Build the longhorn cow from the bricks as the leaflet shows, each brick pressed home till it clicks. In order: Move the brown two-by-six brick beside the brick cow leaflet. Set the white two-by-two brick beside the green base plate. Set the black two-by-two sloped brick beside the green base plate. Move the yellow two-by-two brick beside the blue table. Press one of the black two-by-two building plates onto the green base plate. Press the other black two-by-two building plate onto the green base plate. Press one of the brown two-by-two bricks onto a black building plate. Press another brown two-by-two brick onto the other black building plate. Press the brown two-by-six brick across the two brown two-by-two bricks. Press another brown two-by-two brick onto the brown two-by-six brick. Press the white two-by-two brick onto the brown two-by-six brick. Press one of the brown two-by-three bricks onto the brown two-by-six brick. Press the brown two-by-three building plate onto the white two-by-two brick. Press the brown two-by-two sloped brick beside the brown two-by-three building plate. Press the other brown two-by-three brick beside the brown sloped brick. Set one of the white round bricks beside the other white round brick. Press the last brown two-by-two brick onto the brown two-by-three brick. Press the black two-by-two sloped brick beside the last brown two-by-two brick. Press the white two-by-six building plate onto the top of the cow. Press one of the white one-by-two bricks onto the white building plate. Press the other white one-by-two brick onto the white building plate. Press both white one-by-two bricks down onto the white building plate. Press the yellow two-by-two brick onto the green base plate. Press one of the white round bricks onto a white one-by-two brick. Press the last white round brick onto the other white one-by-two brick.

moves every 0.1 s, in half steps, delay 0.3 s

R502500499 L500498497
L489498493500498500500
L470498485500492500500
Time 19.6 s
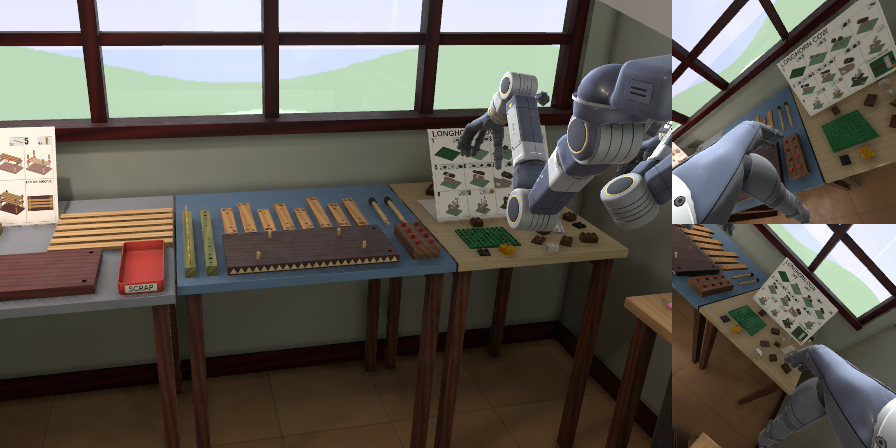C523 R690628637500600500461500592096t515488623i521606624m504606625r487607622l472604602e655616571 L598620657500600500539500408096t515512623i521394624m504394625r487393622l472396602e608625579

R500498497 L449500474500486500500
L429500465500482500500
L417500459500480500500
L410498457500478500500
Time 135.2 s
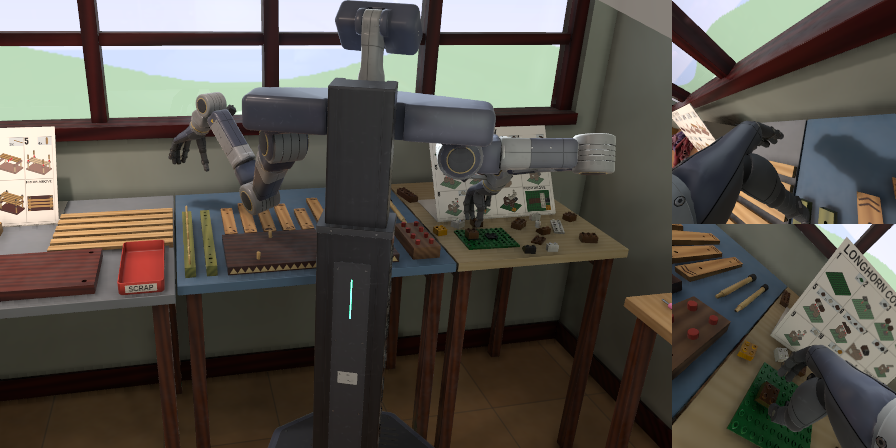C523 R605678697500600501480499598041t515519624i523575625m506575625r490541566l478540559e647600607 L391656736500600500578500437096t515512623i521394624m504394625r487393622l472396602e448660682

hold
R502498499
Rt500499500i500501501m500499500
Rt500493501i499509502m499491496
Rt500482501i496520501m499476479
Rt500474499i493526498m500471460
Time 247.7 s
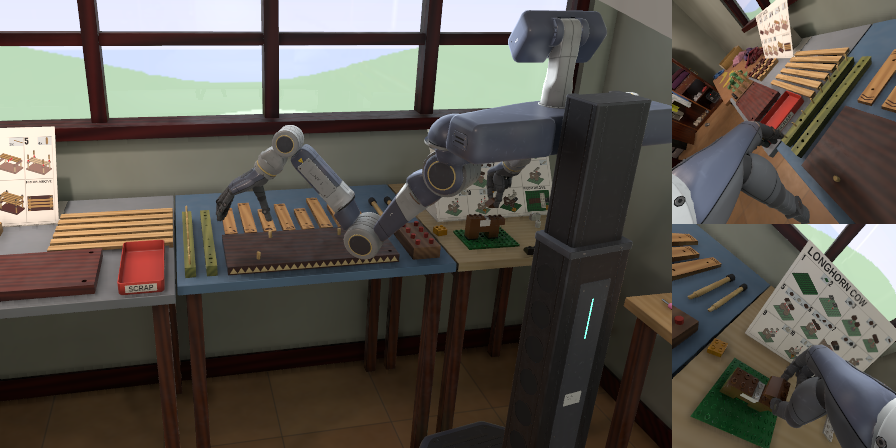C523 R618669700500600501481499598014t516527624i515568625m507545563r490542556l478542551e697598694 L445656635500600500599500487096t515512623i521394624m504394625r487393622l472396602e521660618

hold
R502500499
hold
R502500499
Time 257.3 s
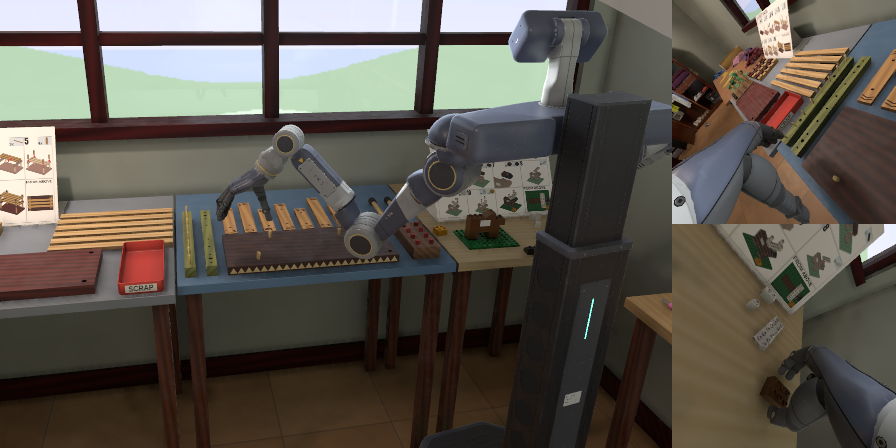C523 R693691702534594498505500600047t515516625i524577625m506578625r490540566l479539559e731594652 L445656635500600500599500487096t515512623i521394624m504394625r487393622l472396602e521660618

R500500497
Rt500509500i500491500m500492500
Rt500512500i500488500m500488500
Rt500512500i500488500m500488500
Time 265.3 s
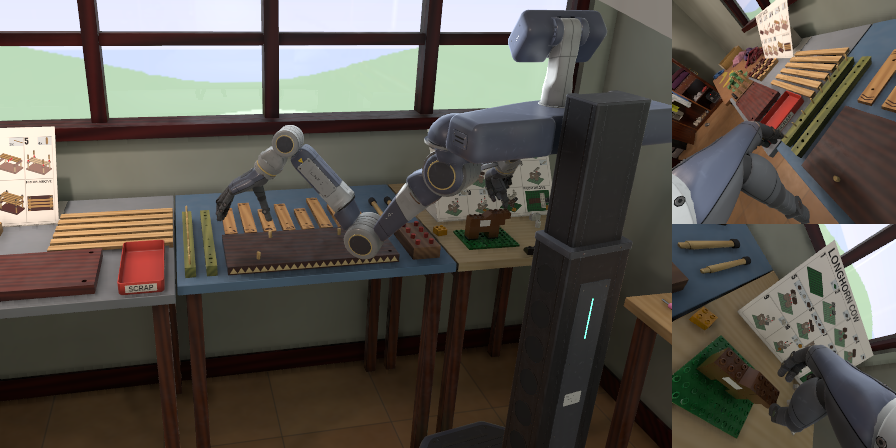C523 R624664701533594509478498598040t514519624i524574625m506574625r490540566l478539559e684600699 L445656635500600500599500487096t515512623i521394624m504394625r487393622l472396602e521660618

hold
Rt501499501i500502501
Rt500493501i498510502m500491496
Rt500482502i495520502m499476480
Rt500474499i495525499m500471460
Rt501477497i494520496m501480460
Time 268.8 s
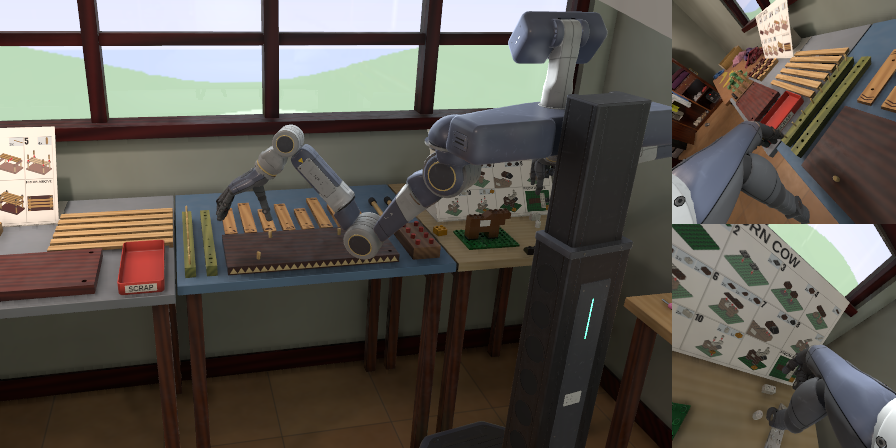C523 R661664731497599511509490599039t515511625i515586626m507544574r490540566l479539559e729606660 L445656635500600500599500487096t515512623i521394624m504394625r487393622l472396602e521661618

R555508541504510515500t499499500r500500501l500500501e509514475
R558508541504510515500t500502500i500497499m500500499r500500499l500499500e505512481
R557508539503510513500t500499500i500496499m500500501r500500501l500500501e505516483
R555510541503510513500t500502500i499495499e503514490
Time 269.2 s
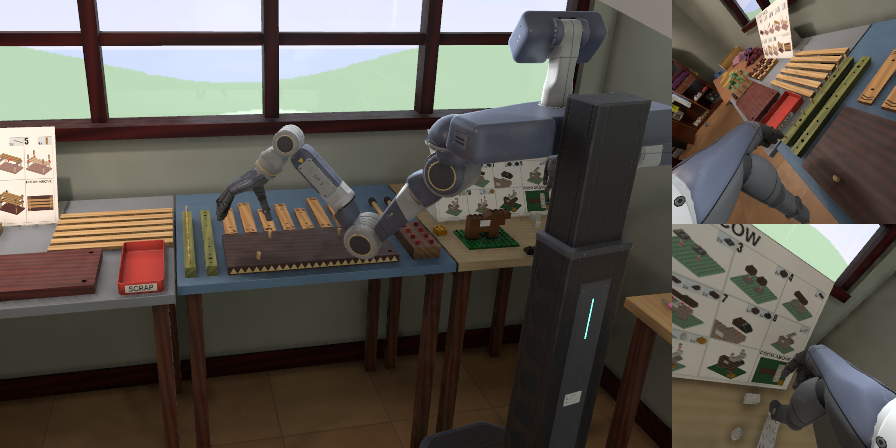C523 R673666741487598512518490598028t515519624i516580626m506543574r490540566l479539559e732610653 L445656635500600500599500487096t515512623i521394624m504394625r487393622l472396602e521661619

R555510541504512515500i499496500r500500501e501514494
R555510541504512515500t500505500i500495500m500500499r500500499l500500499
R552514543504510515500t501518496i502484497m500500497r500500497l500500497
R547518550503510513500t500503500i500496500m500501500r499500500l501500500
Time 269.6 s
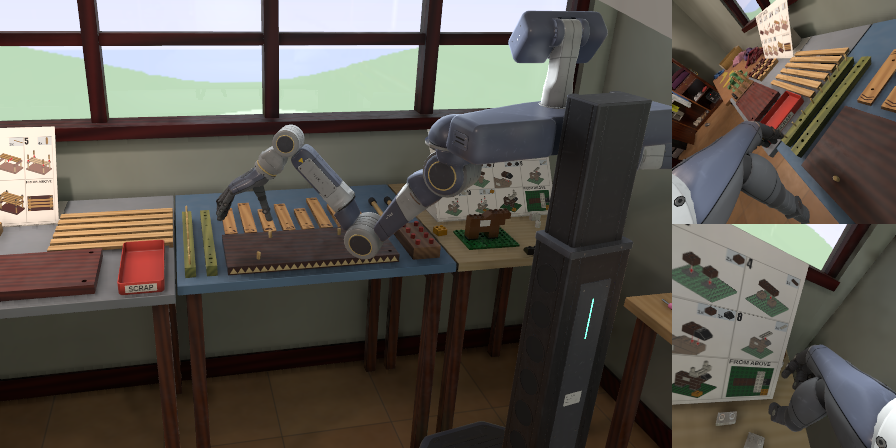C523 R685669751478596516527491596024t515521624i515575625m506543574r490540567l479539560e732613651 L445656635500600500599500487096t515512623i521394624m504394625r487393622l472396602e521661618

R537530560501512514500t499500501i499498501m500500501r500500501l500500501
R522542569503512513500t500500501i500499501m500500501r500500501l500500501e474534548
R502548567503508510500t501515496i502485496m500500498r500501498l500500498e469530555
R483546556502506506500t500503499i500496499m500500501r500501500l501500500e465530556
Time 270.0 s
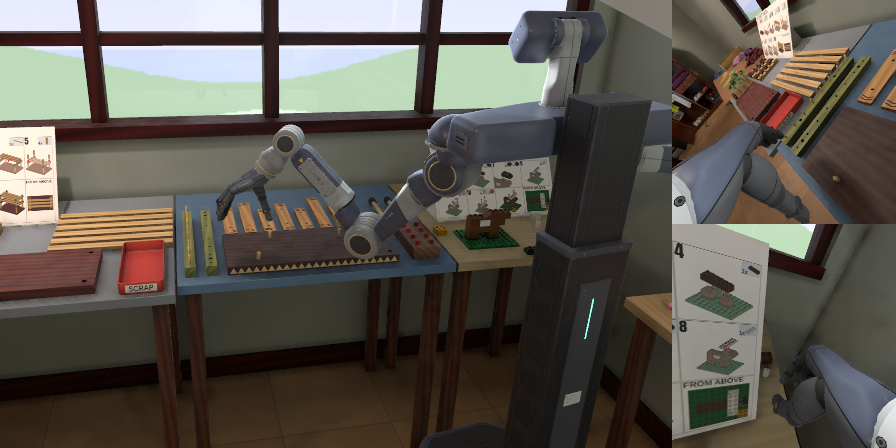C523 R695673762468593519536493593013t515528624i516568625m506544573r490540566l479539559e730619654 L445656635500600500599500487096t515512623i521394624m504394625r487393622l472396602e521660618

R480532539502504503500t500495501i499504501r500500501e473520540
R483518521t499490503l500500501
R491508507
R496502501
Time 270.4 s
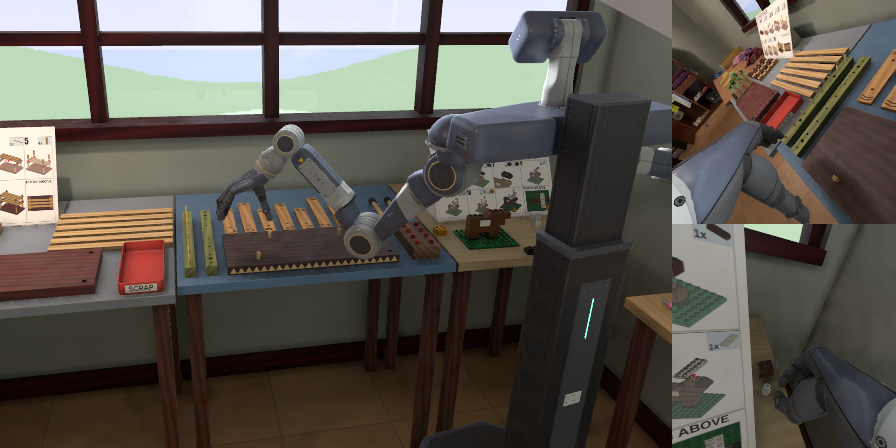C523 R693683776464590522540494591005t515533623i516562624m506543574r490541566l479539559e724625665 L445656635500600500599500487096t515512623i521394624m504394625r487393622l472396602e521660618

hold
hold
hold
hold
hold
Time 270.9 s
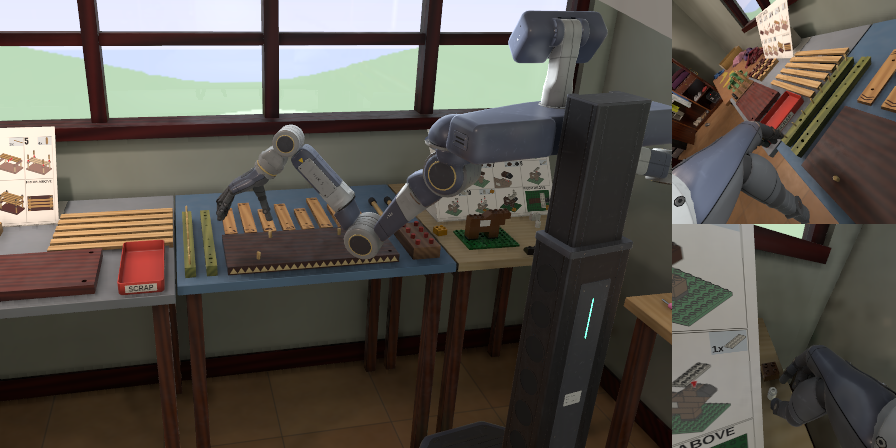C523 R692684777464590523541493591013t515527625i516566625m506544574r490540566l478539559e723626667 L445656635500600500599500487096t515512623i521394624m504394625r487393622l472396602e521660618

R499496498
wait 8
R494512505
R489524511
R489528511
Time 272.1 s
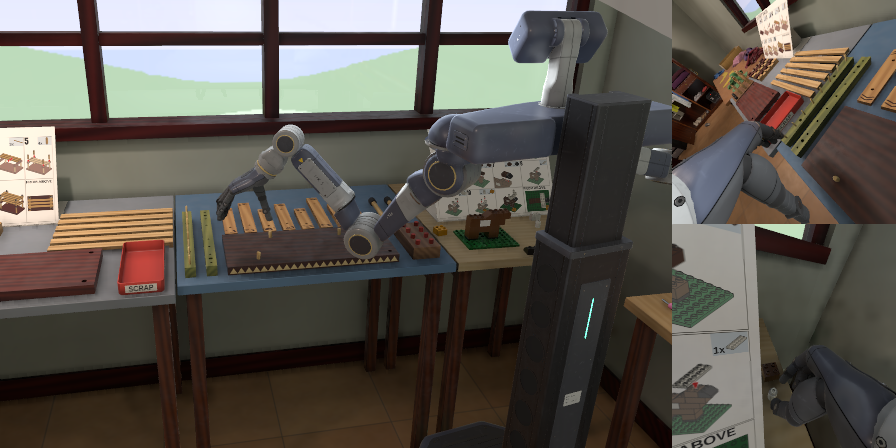C523 R692684777464590523541493591013t515527625i516566625m506544574r490540566l478539559e723626667 L445656635500600500599500487096t515512623i521394624m504394625r487393622l472396602e521660618

R495526507
R497522500
R500518497
R500512497
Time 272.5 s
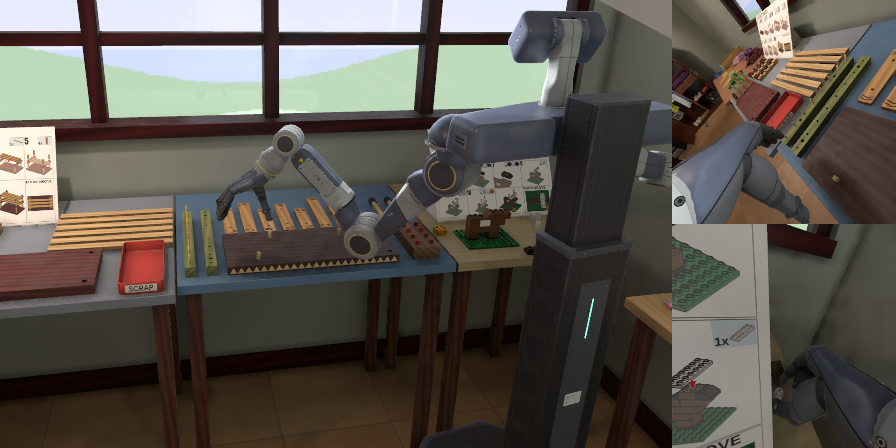C523 R690690779464590523541494591013t515527625i516566625m506544574r490540566l478539559e720629669 L445656635500600500599500487096t515512623i521394624m504394625r487393622l472396602e521660618

hold
hold
Rt500506499i499497500
Rt500506500i500496500
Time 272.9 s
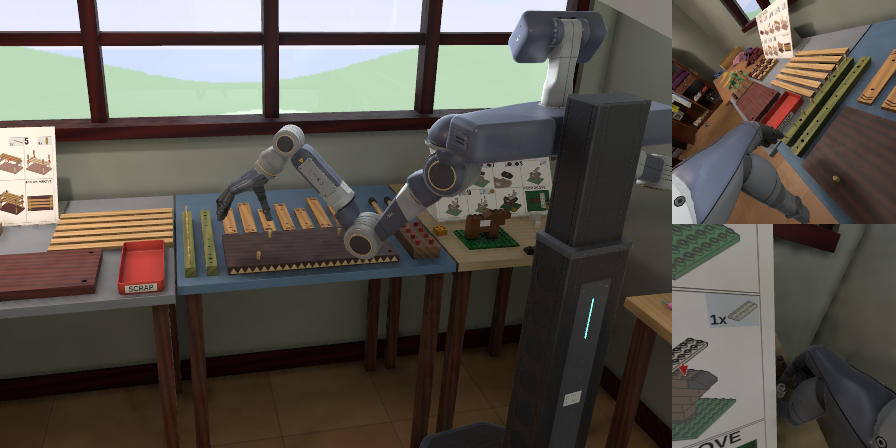C523 R690693779464590523541493591013t515527625i516566625m506544574r490540566l478539559e719631669 L445656635500600500599500487096t515512623i521394624m504394625r487393622l472396602e521660618

Rt500506500i500496500
Rt500504500i501496500
Rt500505500i501496500
Rt500501500i500497500
Rt500505498i500496498m500500499r500500499
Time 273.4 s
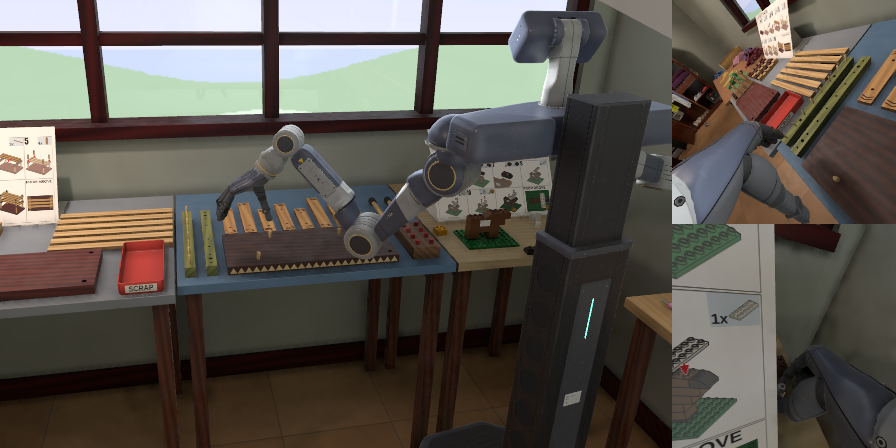C523 R690693779464590523541494591005t515533625i516562625m506543574r490540566l478539559e719631669 L445656635500600500599500487096t515512623i521394624m504394625r487393622l472396602e521660618

Rt500509497i501491497m500500497r500500497l501500498
Rt501511496i502490496
Rt500507498i501495499m500500497r500500497l501500497
Rt500505499i500496499m500500497r500500497
Rm500500497r500500497l500500498
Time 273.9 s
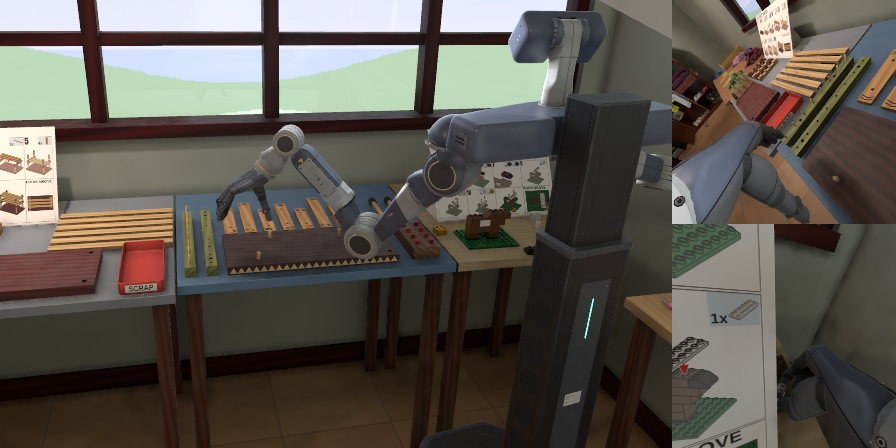C523 R690693779464590523541493591003t515534624i516560625m506544573r490540564l479539558e719631669 L445656635500600500599500487096t515512623i521394624m504394625r487393622l472396602e521660618

Rm500500497l500501498
R500496497m500500497r500501498
R502482496
R504470492e511480494
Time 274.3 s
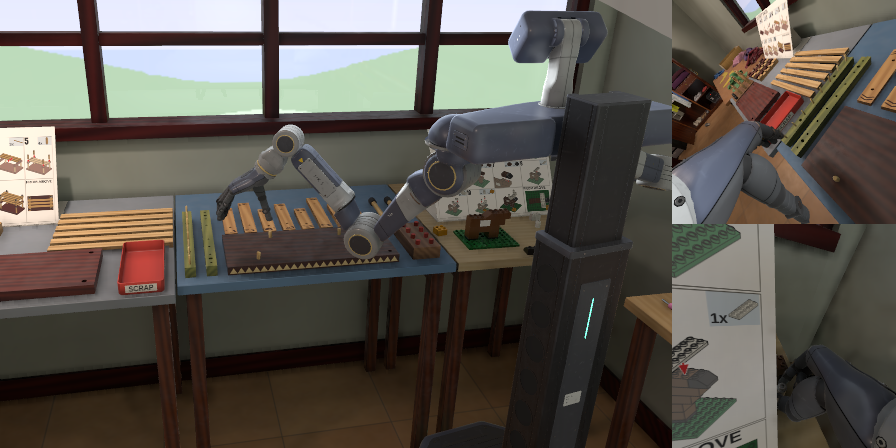C523 R690693779464590523541493591003t515534624i515561625m506544569r490540561l479539555e719631669 L445656635500600500599500487096t515512623i521394624m504394625r487393622l472396602e521660618

R509470475
R515478455
R525478435
R526476420i501495498m500500499r500501499l500501499e540486428
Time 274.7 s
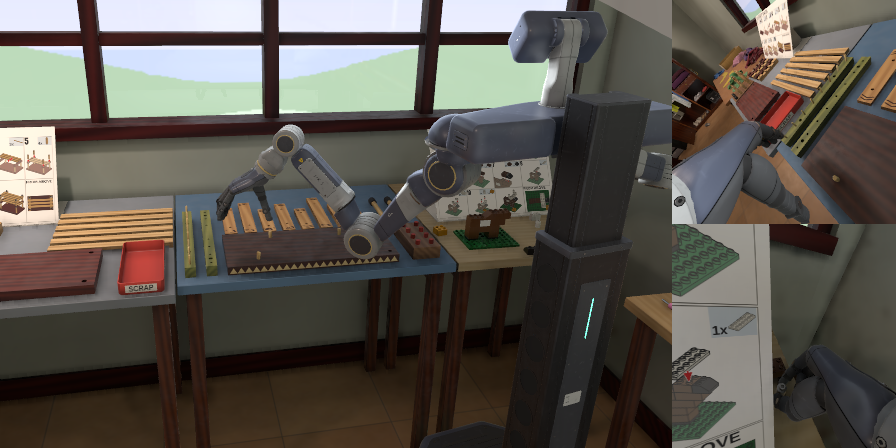C523 R691689778464590523541493591003t515534624i515561625m506544567r490541560l479540554e722628667 L445656635500600500599500487096t515512623i521394624m504394625r487393622l472396602e521660618

R518476410
R501478405t501507498i501494498r500501498
R475484407t501509497i501493498m500501498l500500498
R455492414t501510497i501491498r499501498
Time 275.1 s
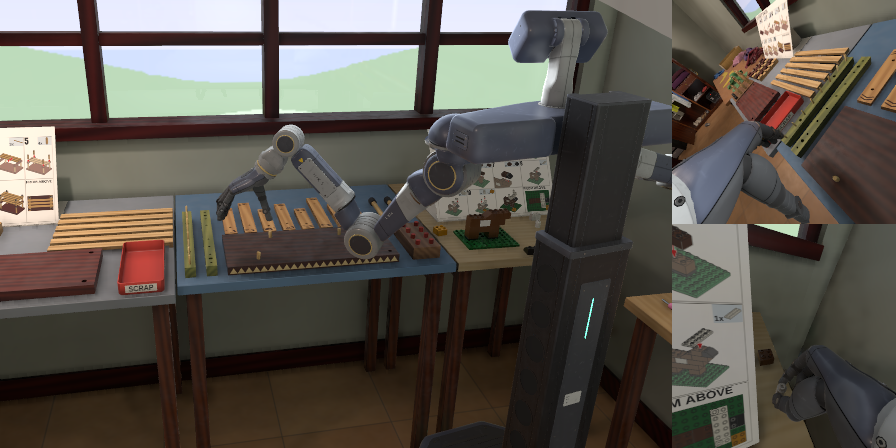C523 R696684763464590523541493591003t515534624i516560625m506544566r490541559l479541554e730626651 L445656635500600500599500487096t515512623i521394624m504394625r487393622l472396602e521660618

R438498422498498501500t501510497i501490497m500501498e500524449
R426500426t501511496i502488496l500501499e493530462
R424498427m500500499r500501499e490536467
R426498429t501512496i502488496e497514480
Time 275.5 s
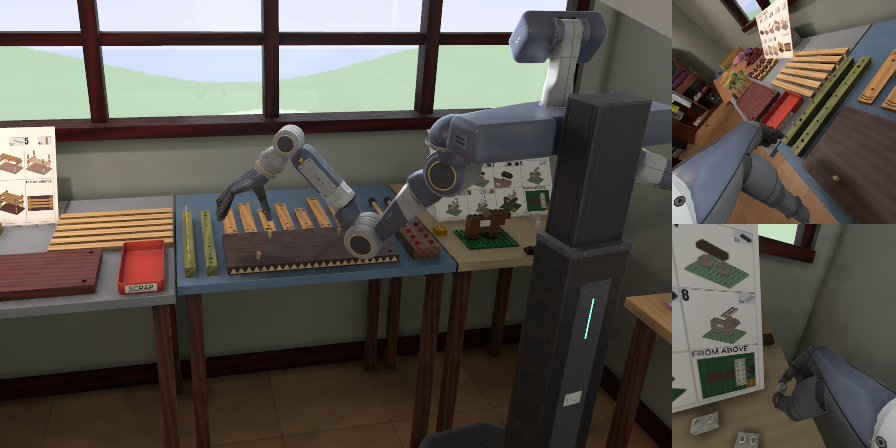C523 R690681743464590523541493591003t515535624i516561625m506545564r490542557l478541552e732631635 L445656635500600500599500487096t515512623i521394624m504394625r487393622l472396602e521660618

R427498430m500500499e505488496
R427500430t501510497i501490497e502492503
R429500433t501506499i501494499e501496512
R436500438t501505499i501495499m500500501r500499501l501499501e504488528
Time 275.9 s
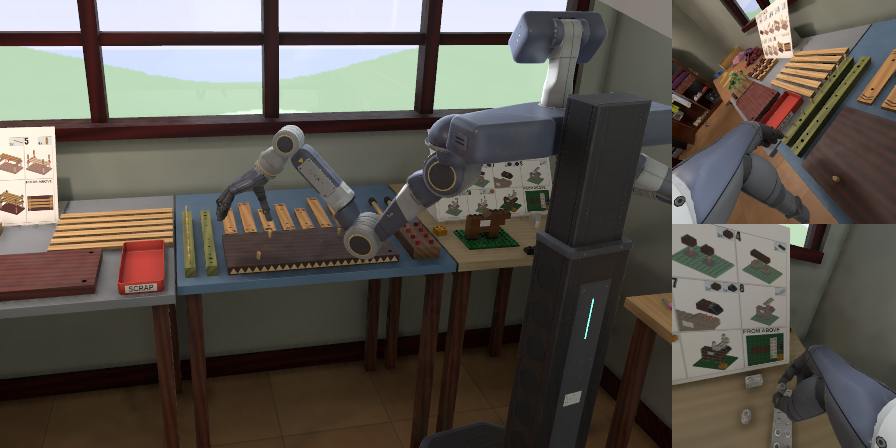C523 R673681727464590523541493591003t515535624i516560625m506545563r490543556l478542551e731634630 L445656635500600500599500487096t515512623i521394624m504394625r487393622l472396602e521660618

R449504448m500499502e503486533
R463510463r500499502l501499502e499494531
R478526479m500499502e498496527
R493542491e496498521
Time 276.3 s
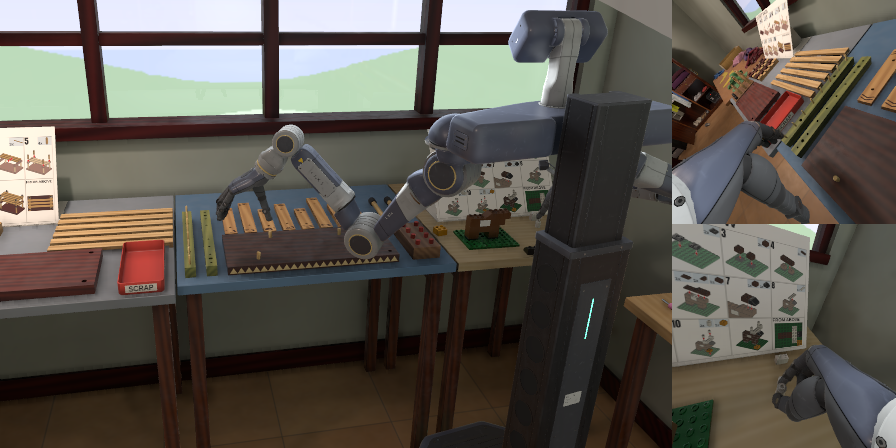C523 R658682713464590523540493591004t516534624i516561625m507545563r490543557l478541552e731633634 L445656635500600500599500487096t515512623i521394624m504394625r487393622l472396602e521661618

R499540496e498498514
R500530497e498498514
R502520499e500496513
R502512499e500492513
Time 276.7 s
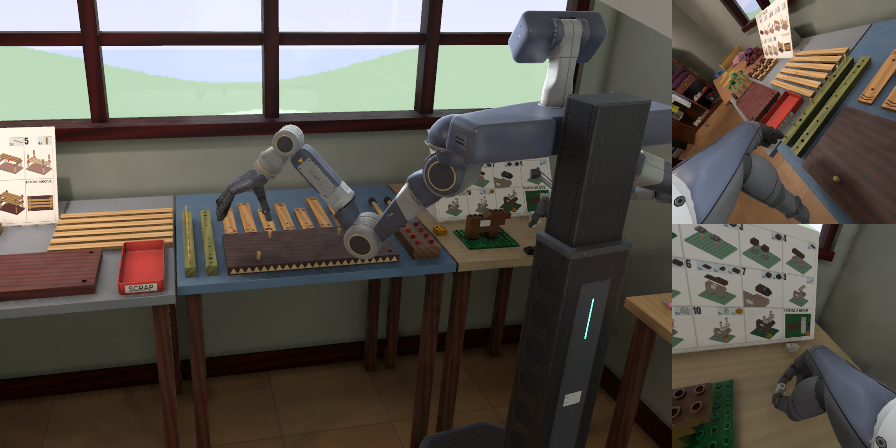C523 R654688710464590522540494591003t516534624i516561625m507544565r490542558l479541553e731632638 L445656635500600500599500487096t515512623i521394624m504394625r487393622l472396602e521660618

R502508499e500490516
R502506499e500490516
Re500494510
R502500499
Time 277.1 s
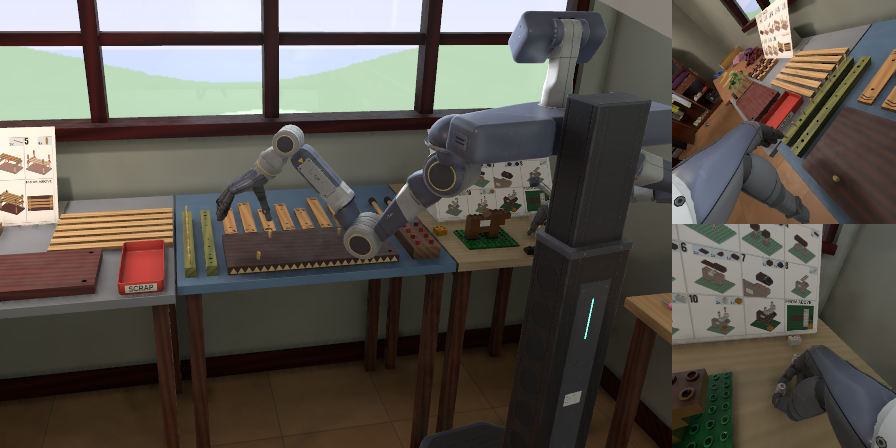C523 R654692710464590522540494591003t516534624i516561625m507544565r490542558l479541553e731631641 L445656635500600500599500487096t515512623i521394624m504394625r487393622l472396602e521660618

hold
R500500497
hold
hold
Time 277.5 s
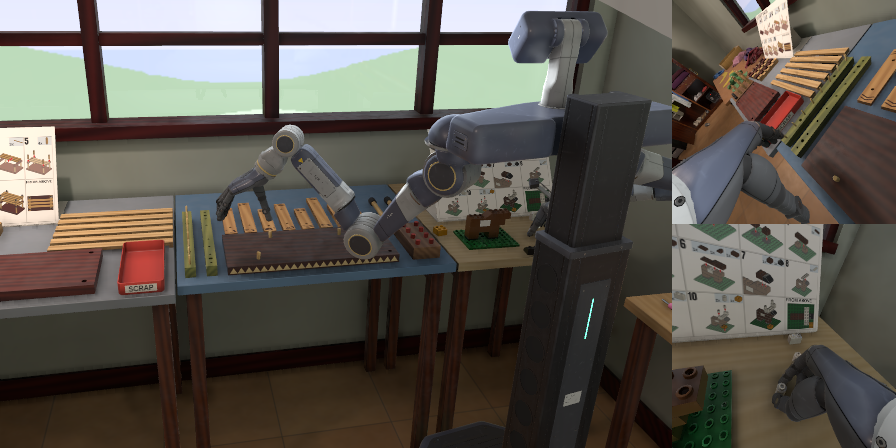C523 R654693710464590522540494591003t516534624i516561625m507544565r490542558l479541553e731630642 L445656635500600500599500487096t515512623i521394624m504394625r487393622l472396602e521661618

hold
hold
R500500500
hold
R502500499
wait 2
Rt500503499i500497499
R502498499t499500500i500499500
Rt500498500i500501500
Rt500497500i500503500
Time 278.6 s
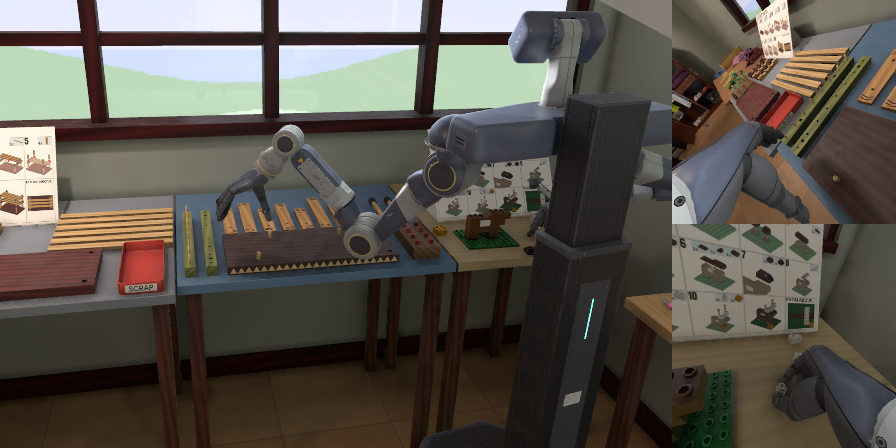C523 R654693710464590522540494591003t516534624i516561625m507544565r490542558l479541553e731630642 L445656635500600500599500487096t515512623i521394624m504394625r487393622l472396602e521661618

Rt501496500i500504500
Rt500495500i499505500m500500502r500500502l500500502
Ri499503500m500498504r500499504l500499504
Rm500498504r500499505
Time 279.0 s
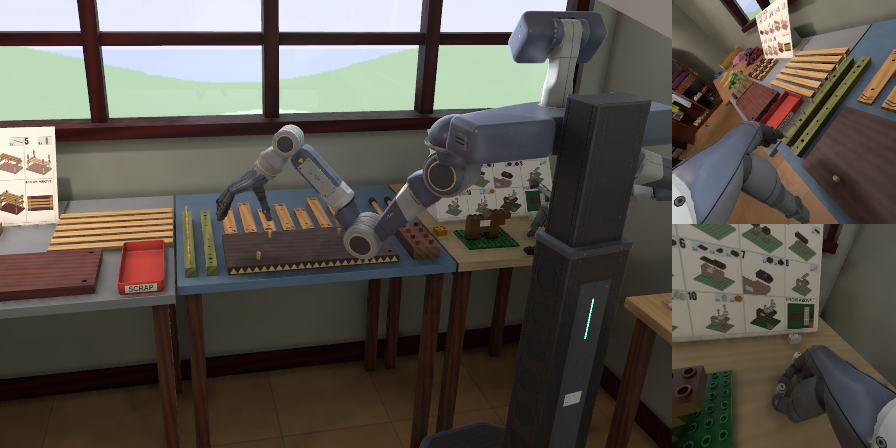C523 R654693710464590522540494591008t516531624i516563626m507544565r490542558l479541553e731630642 L445656635500600500599500487096t515512623i521394624m504394625r487393622l472396602e521661618

Rm500499504r500499504l501498503
Rr500499503l501499503
R502490499m500500502r500500502l500500502
R500476497m500500502r500500502
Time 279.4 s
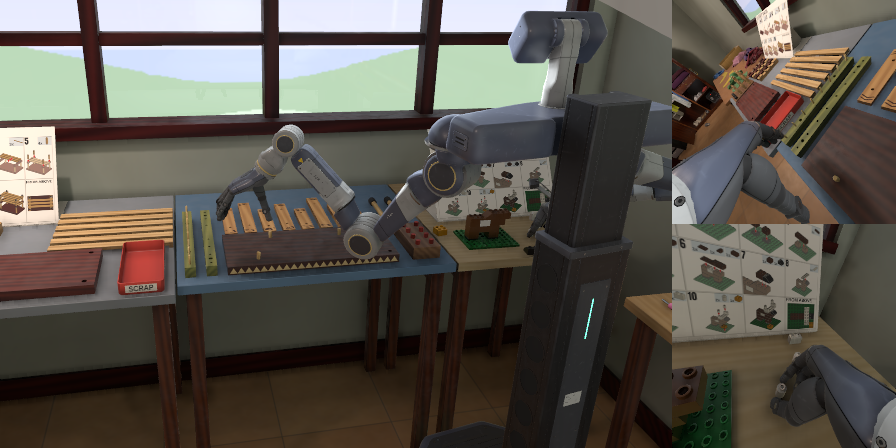C523 R654693710464590522540494591012t516527624i515567626m507542570r490541564l479539557e731630642 L445656635500600500599500487096t515512623i521394624m504394625r487393622l472396602e521661618

R500462500m500501502r500500501
R500454500e506470511
R502456499e506466511
R500464497m499501501e505472509
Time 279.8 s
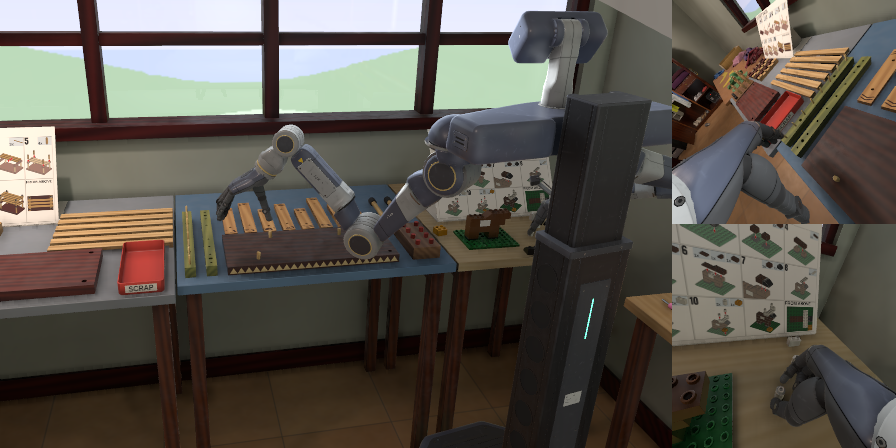C523 R654688710463590522540494591012t516527624i515567626m507542572r490540566l478539559e732627643 L445656635500600500599500487096t515512623i521394624m504394625r487393622l472396602e521661618

R500478497
hold
hold
hold
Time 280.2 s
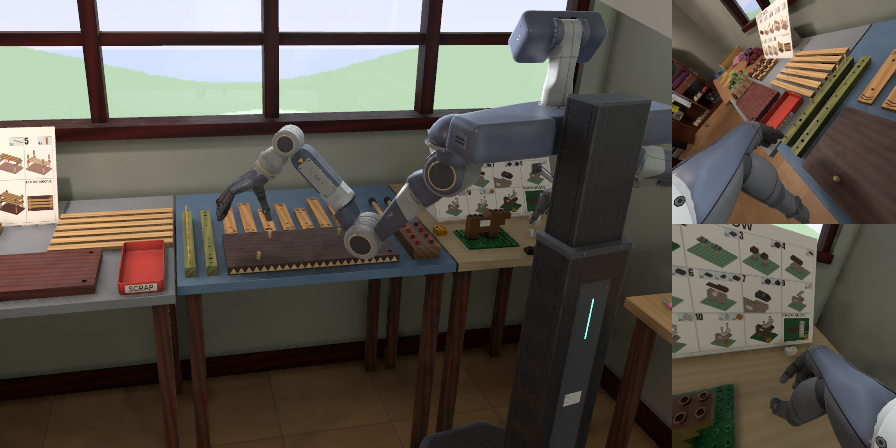C523 R654681710464590522540494591013t516527624i515567626m506543574r490540566l478539559e733621644 L445656635500600500599500487096t515512623i521394624m504394625r487393622l472396602e521660618

Rt499499500i500502500m500500501
Rt499491502i500511502m500501510
Rt499477502i502524502m499515535
Rt500468499i506531499m498537547
Rt501470497i505525497m499557538
Ri506515497m501543516
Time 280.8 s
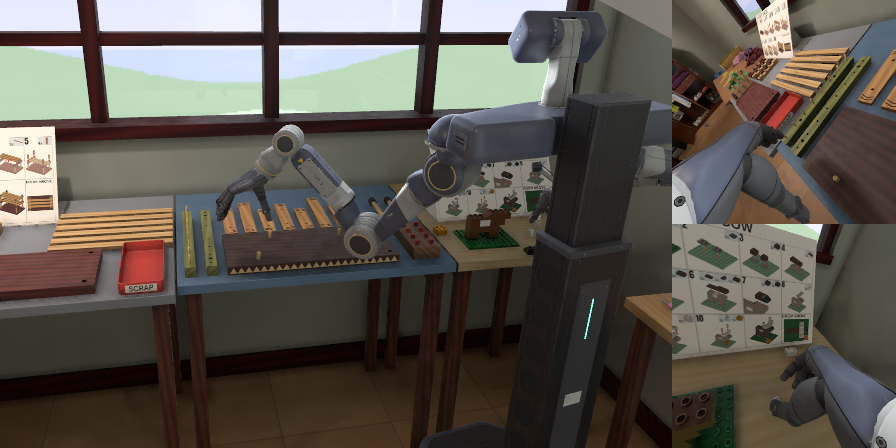C523 R654681710464590522540494591030t515517626i515579628m506544588r490540566l478539559e733621644 L445656635500600500599500487096t515512623i521394624m504394625r487393622l472396602e521660618

Rm502527502
Rm502512499
hold
hold
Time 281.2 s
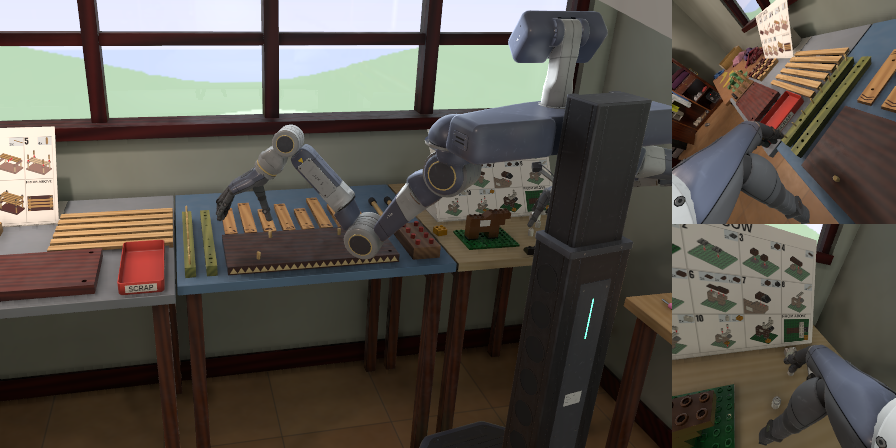C523 R654681710464590522540494591096t515488623i523605625m505600626r490540566l478539559e733621644 L445656635500600500599500487096t515512623i521394624m504394625r487393622l472396602e521660618

hold
R504482502502496499500t500502501i501499501m500497500
R508468507500492497500t499505501i501496501m500496500
R516470513501490494500m500495500
R526480523501488494500t500511503i500496501r500500499
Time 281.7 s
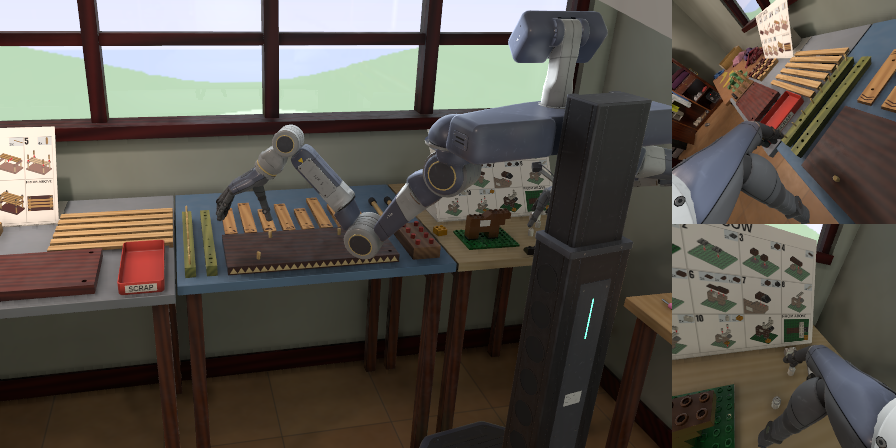C523 R654680710464590522540494592096t515488623i523605625m506606625r490540566l478539559e733620644 L445656635500600500599500487096t515512623i521394624m504394625r487393622l472396602e521660618

R538490531501486494500t500503501i500497500m500497500r500499500
R544496539501486494500t500506502i499497501m500497501r500500499e504440492
R546500542501486494500t500516502i499492502m500490501r500500498l501500498e498442501
R548502541502486493500t500500499i500497500m500496500r500500501l501500500e493446508
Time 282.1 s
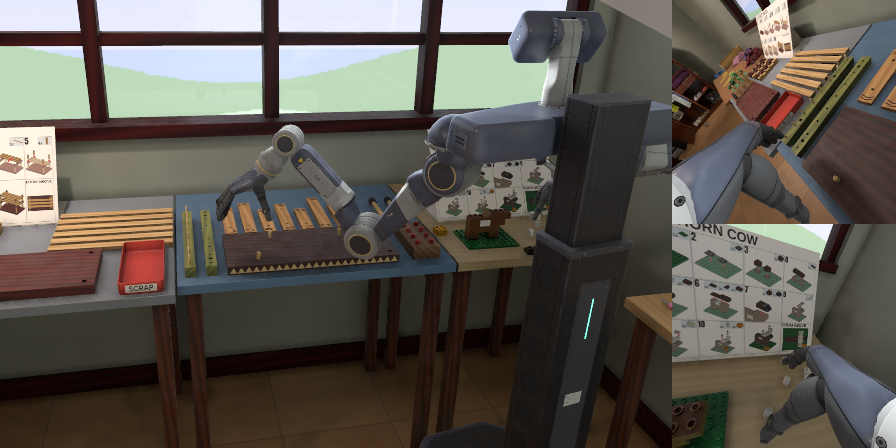C523 R658675714465592519532492595089t515496625i524600626m506601625r490540566l478539559e735608643 L445656635500600500599500487096t515512623i521394624m504394625r487393622l472396602e521660618

R547502540502486493500i500500499m500497499r500500501e493452508
R547502540502486493500t500496497i501499498m500496499e488452517
R546502542502486493500t500499499i500500499l500500501
R544500539502488496500t500503499i500498499
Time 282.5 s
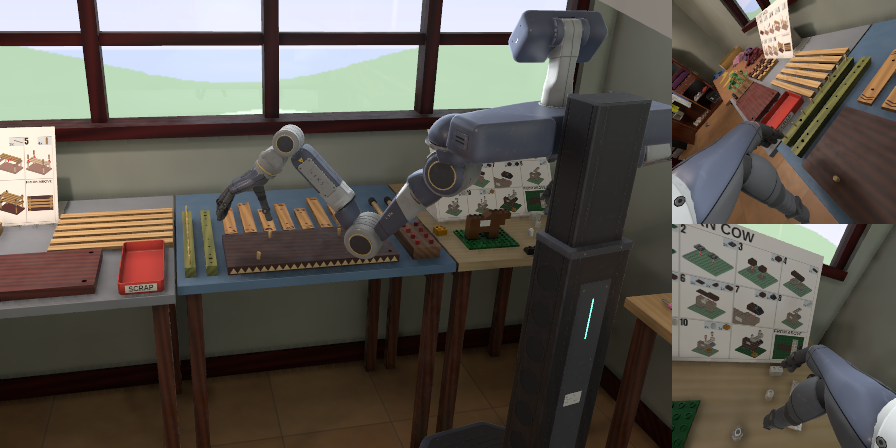C523 R669675723468593516520490597076t515503626i523594627m506594626r490540565l479539559e734595644 L445656635500600500599500487096t515512623i521394624m504394625r487393622l472396602e521660618

R527500522502494499500t500503500e493488511
R509498505t500512501i500494501m500494500r500500498l500500498e505516493
Rt500504500i500497500m500498500r499500500l500500499e510532487
R502498499i500496500m500499500r500500501l500500501e510530487
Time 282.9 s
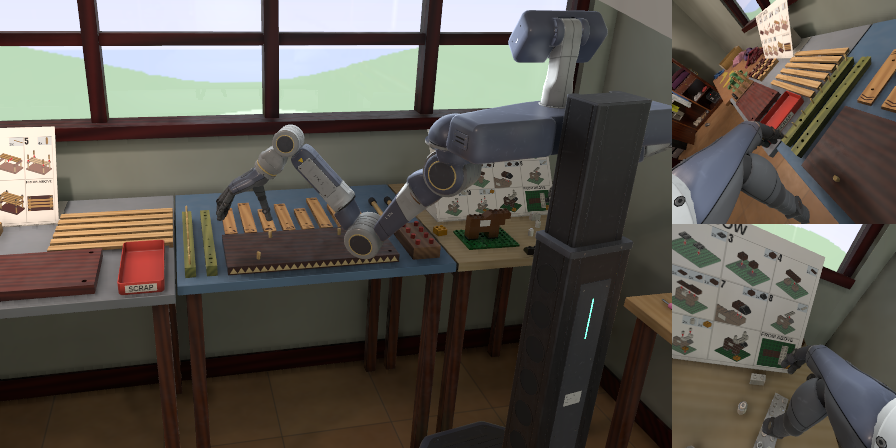C523 R678676732470594514510488599075t515502624i524593625m506590625r490540566l479539560e731587648 L445656635500600500599500487096t515512623i521394624m504394625r487393622l472396602e521660618

R518502514500494497500t500501500i500499500m500498500r500500501l500500501e498496507
R534502530501488494500t500499500i500498500m500500501e480460533
R527500525i500499500m500501500e487474523
R510498510m500501500e503512500
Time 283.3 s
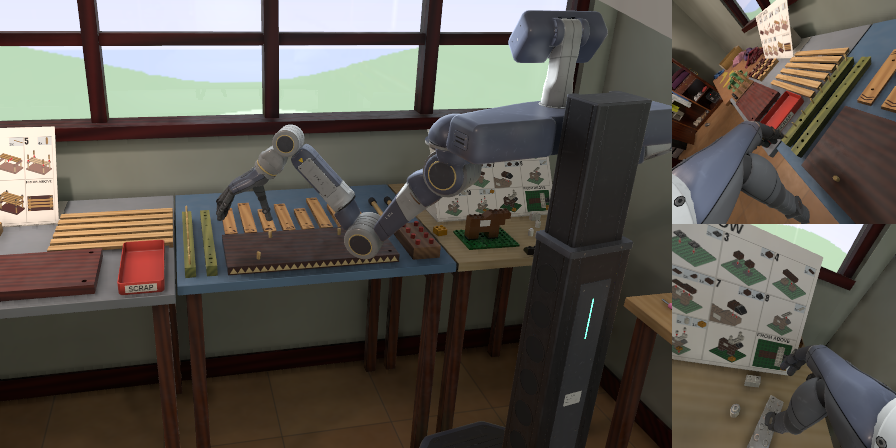C523 R679676733470594514510488599066t515507624i524588625m506587625r490540566l479539560e732591646 L445656635500600500599500487096t515512623i521394624m504394625r487393622l472396602e521660618

Re513538484
Re519550472
Re518562471
Re515570470
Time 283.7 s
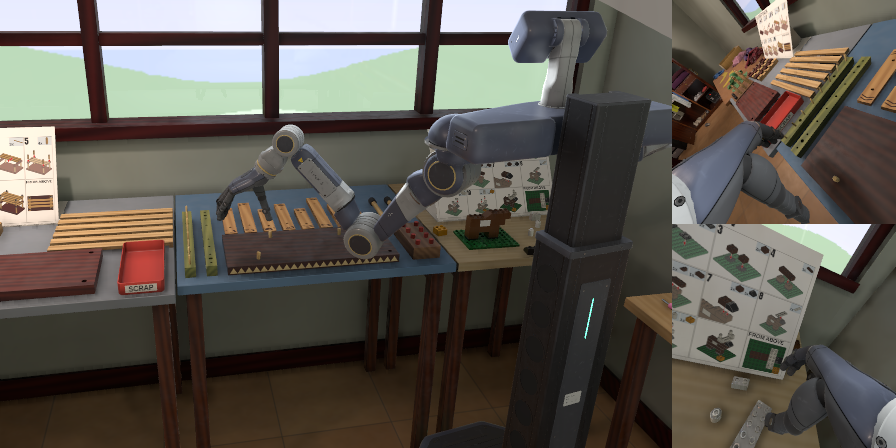C523 R684676737472595513505488599066t515507625i523587625m506587625r490540566l479539560e732590647 L445656635500600500599500487096t515512623i521394624m504394625r487393622l472396602e521660618

Re512576473
Re505580473
Re499586473
R499498498e491592476
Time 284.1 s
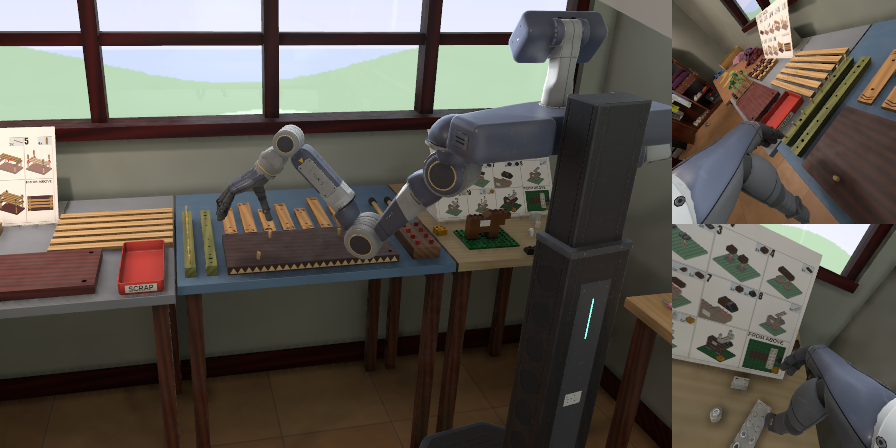C523 R684676737472595513505488599066t515507625i523587625m506587625r490540566l479539560e735605640 L445656635500600500599500487096t515512623i521394624m504394625r487393622l472396602e521660618

Re485590481
Re479588483
Re472586487
Re464586493
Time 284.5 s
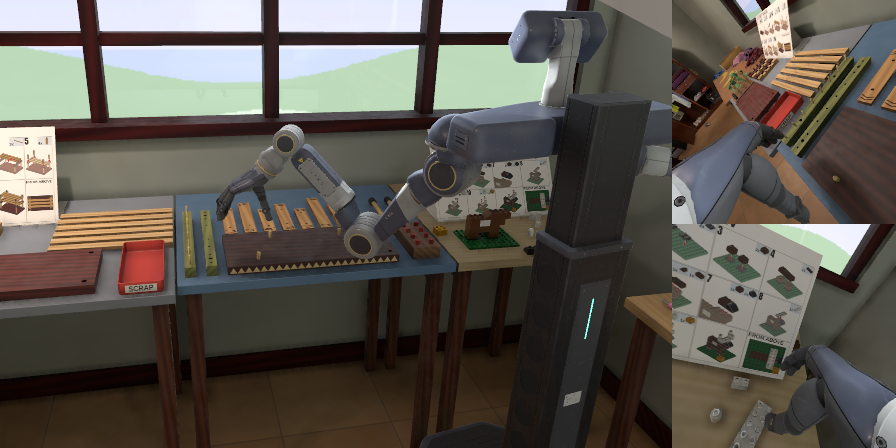C523 R684676737472595513505488599066t515507625i523587625m506587625r490540566l479539560e734625635 L445656635500600500599500487096t515512623i521394624m504394625r487393622l472396602e521661618

Re459584497
R499498498502498499500e454580500
R499498498e450574504
R499500498500500500500e445568508
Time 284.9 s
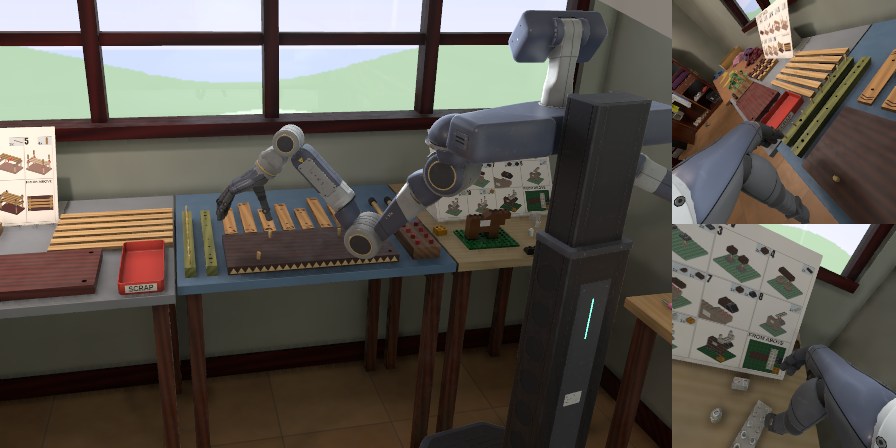C523 R684676737472595513505488599066t515507625i523587625m506587625r490540566l479539560e726644632 L445656635500600500599500487096t515512623i521394624m504394625r487393622l472396602e521661618

Re440562512
R502498499e440558514
R502498499e440550517
Re441544519
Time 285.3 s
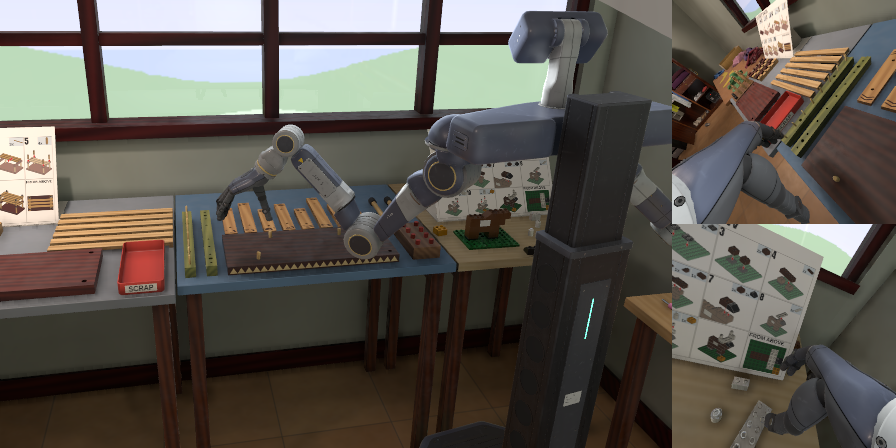C523 R684676737472595513504487599066t515507625i523587625m506587625r490540566l479539560e714660633 L445656635500600500599500487096t515512623i521394624m504394625r487393622l472396602e521660618

Re442538520
Re445532521
Rm500499500e448526521
R513500510500496497500t500503500i500499500m500498500e476508524
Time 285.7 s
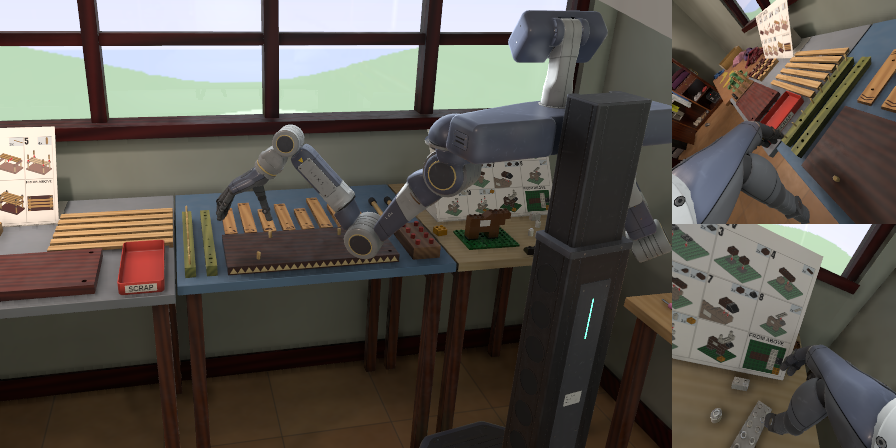C523 R684676737472595513505487599066t515507625i523587625m506587625r490540566l479539560e700670637 L445656635500600500599500487096t515512623i521394624m504394625r487393622l472396602e521661618

R532502528501490494500t501513499i500494500m500494499r500500498l500500498
R545502541501488494500t500504500i500495500m500495500r500501500l501500500
R547502547502486493500i500499500m500499500r500500501
R542504556502486493500t500509499i500494499m500494499r500500499l501500500
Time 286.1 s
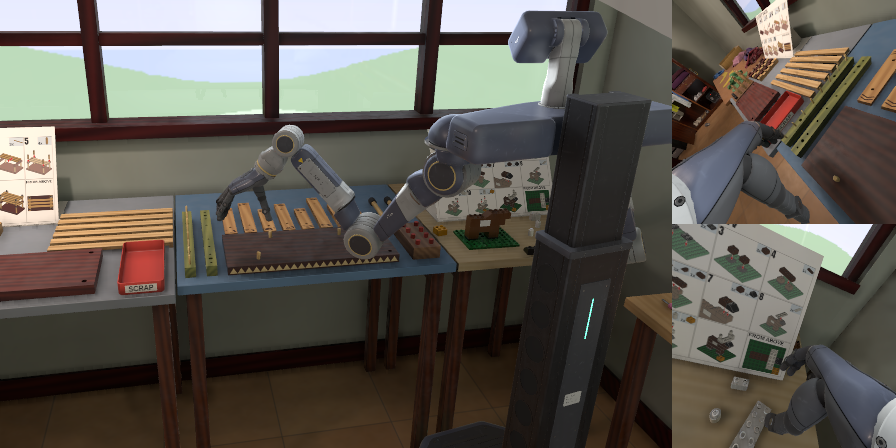C523 R686676739473595513502487599063t515508625i523587625m506586625r490540566l479539559e696672642 L445656635500600500599500487096t515512623i521394624m504394625r487393622l472396602e521660618

R536506568502486493500t500503500i500496500m500496500r500500501l500500501
R523510581502486493500t499500500i500499500m500499500
R508514593503490495500t500505499i500496500m500497500r500500499l500500499
R490518600502492496500t500499500i500498500m500499500r500500499l500499500
